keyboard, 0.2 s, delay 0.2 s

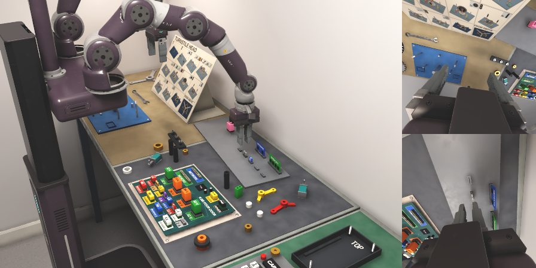R 129 764 1342, -1 100 0, 94 1 35, 18. L -194 558 1689, 0 100 0, 51 0 -86, 94. Base. Camera 846, -1 48 88, 100 3 0

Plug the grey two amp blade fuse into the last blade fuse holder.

R> f3
